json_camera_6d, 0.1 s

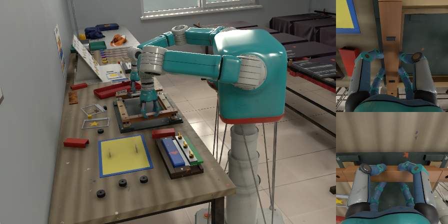R -160 -111 1755, 6 91 41, 85 17 -49, 40, tips 0 -26 123, 26 0 122, 0 27 122, -27 0 123. L -84 9 1482, 6 91 42, -85 -17 49, 39, tips 0 25 123, 28 0 123, 0 -28 123, -26 0 122. Base. Camera 672, -6 -91 -41
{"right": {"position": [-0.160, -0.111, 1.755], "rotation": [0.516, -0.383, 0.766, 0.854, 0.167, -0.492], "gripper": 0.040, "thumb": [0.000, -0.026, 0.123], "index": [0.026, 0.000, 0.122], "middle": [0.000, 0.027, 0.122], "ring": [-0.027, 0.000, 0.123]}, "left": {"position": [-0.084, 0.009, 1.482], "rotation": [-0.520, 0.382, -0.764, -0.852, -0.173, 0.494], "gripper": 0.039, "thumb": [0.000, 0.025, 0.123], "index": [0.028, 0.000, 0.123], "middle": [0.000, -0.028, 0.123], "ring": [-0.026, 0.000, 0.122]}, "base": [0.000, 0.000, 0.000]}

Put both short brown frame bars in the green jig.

{"right": {"position": [-0.160, -0.107, 1.758], "rotation": [0.516, -0.384, 0.766, 0.855, 0.176, -0.488], "gripper": 0.025, "thumb": [0.000, -0.010, 0.116], "index": [0.005, 0.000, 0.113], "middle": [-0.001, 0.006, 0.113], "ring": [-0.006, 0.000, 0.113]}, "left": {"position": [-0.084, 0.012, 1.484], "rotation": [-0.520, 0.387, -0.761, -0.853, -0.178, 0.491], "gripper": 0.024, "thumb": [0.000, 0.008, 0.116], "index": [0.004, 0.000, 0.112], "middle": [0.003, -0.006, 0.114], "ring": [-0.006, 0.000, 0.113]}, "base": [0.000, 0.000, 0.000]}
